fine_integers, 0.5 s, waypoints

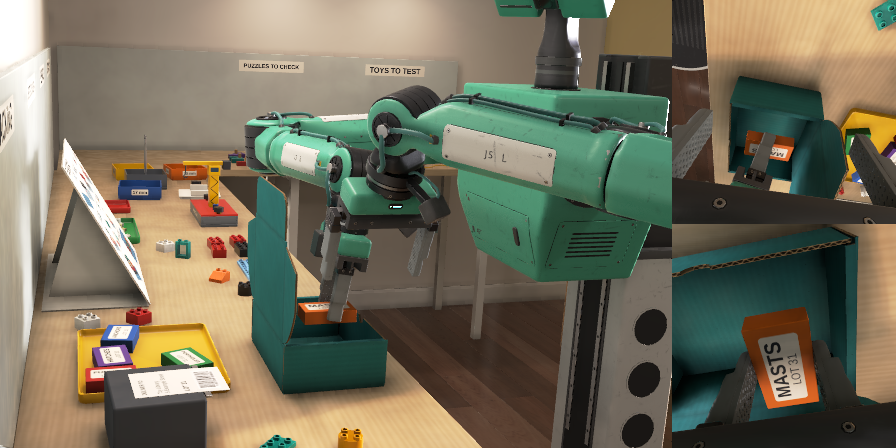R 457 94 107, 17 0 -99, -1 100 0, 44. L 456 271 218, 3 -36 -93, 100 5 1, 110. Base. Camera 803 1257 495, -28 -94 -21, -96 28 4
45656,9413,10706,-144,29731,-6,4377,45554,27141,21843,19615,20585,-3557,11000,0,0,0

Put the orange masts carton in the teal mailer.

47399,9815,6962,-604,29690,6,3916,45548,27116,21848,19616,20592,-3553,11000,-14,-28,1
